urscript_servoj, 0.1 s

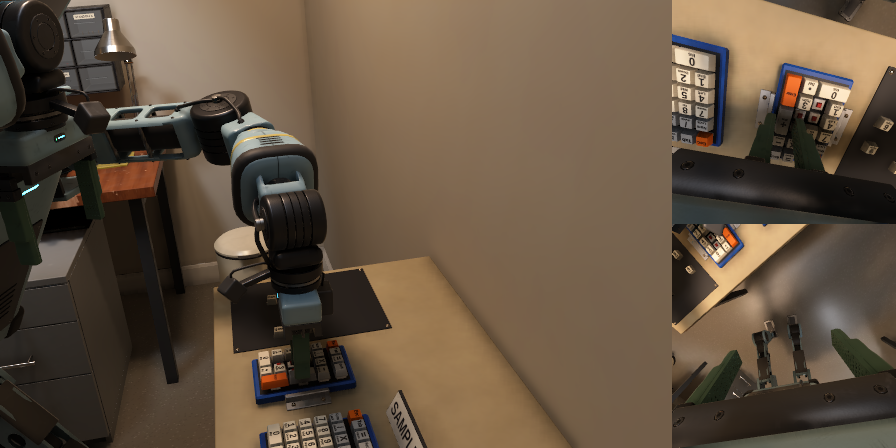R joints 151 32 -81 118 -56 99 -89, 351 -101 282, 0 0 -100, 0 -100 0, 110. L joints 127 6 -104 68 -77 80 -97, 577 5 45, -4 -3 -100, -39 92 -1, 22. Torso joints 347. Base. Camera 802 -652 546, -22 89 -40, 98 21 -6
servoj([2.6299, 0.5561, -1.4101, 2.0620, -0.9756, 1.7233, -1.5522]) # right
rq_move(0) # right
servoj([2.2135, 0.1049, -1.8145, 1.1805, -1.3460, 1.3897, -1.7011]) # left
rq_move(205) # left
set_torso([0.347])
set_base([0.000, 0.000, 0.0000])

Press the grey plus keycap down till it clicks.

servoj([2.2280, 0.1055, -1.8288, 1.2122, -1.3778, 1.3742, -1.6662]) # left
set_base([0.000, 0.000, 0.0002])
